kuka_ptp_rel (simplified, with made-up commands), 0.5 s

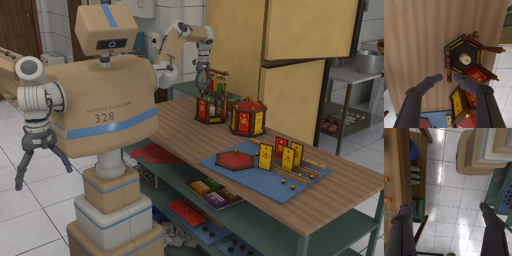R joints -9 138 21 128 -59 38 63, 288 -372 243, 0 0 -100, 0 100 0, 126, tips 0 -74 146, 0 74 147. L joints 48 141 -98 67 -66 45 -69, -167 705 204, 0 1 -100, 4 100 1, 21, tips 0 19 146, 0 -18 147. Torso joints 429. Base. Camera 1265 -712 790, -68 63 -38, 68 73 1

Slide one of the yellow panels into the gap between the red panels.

R: PTP_REL {A1 0.05, A2 -0.01, A3 0.01, A4 0.05, A5 -0.01, A6 0.01, A7 0.03}
L: PTP_REL {A1 0.01, A2 -0.03, A3 -0.06, A4 -0.06, A5 0.02, A6 0.04, A7 -0.04}
L: GRIP(21.1)
SET_base({forward 65.9, left -7.1, turn_left 0.10})
